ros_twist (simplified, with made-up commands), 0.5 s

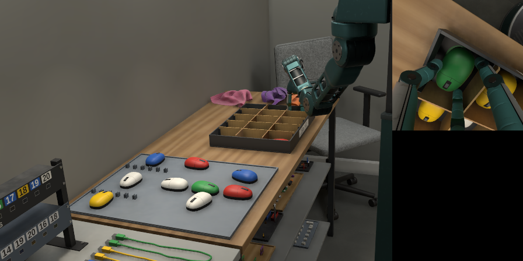R 503 -368 43, -2 -10 -100, -31 95 -8, 65, tips 0 -37 160, 35 20 164, -39 22 164. Base. Camera -640 1422 701, 67 -67 -32, -72 -69 -7

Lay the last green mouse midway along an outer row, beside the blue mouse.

twist: {linear: {x: 0.001, y: 0.000, z: 0.065}, angular: {x: 0.00, y: 0.01, z: 0.00}}
gripper: {position: 0.065}
thumb: {thumb_x: 0.000, thumb_y: -0.002, thumb_z: 0.000}
index: {index_x: 0.000, index_y: 0.000, index_z: 0.000}
middle: {middle_x: 0.000, middle_y: 0.000, middle_z: 0.000}
cmd_vel: {linear: {x: 0.000, y: 0.000}, angular: {z: 0.000}}
